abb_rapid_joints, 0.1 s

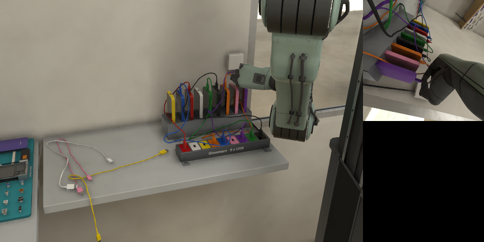R joints 110 29 57 89 -63 -167, 33 -744 1038, 12 -97 -20, 98 8 19, 0, tips 20 49 129, 25 61 131, 8 54 75, -14 52 67. Torso joints 757. Camera 285 672 1612, -2 -88 -47, -100 2 -1
MoveAbsJ [110.2,29.3,57.4,88.7,-63.2,-166.7], vmax, fine, tool0;
g_MoveTo 0.0;
Set_thumb [20.2,49.2,128.6];
Set_index [25.3,61.5,130.5];
Set_middle [8.0,54.1,75.1];
Set_ring [-14.2,51.6,67.1];
Set_torso [756.7];

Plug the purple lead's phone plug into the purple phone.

MoveAbsJ [110.2,29.5,56.0,89.2,-63.0,-168.0], vmax, fine, tool0;
g_MoveTo 0.3;
Set_thumb [28.1,77.8,106.7];
Set_index [32.3,34.5,107.7];
Set_middle [8.0,54.1,74.8];
Set_ring [-14.2,51.5,67.2];
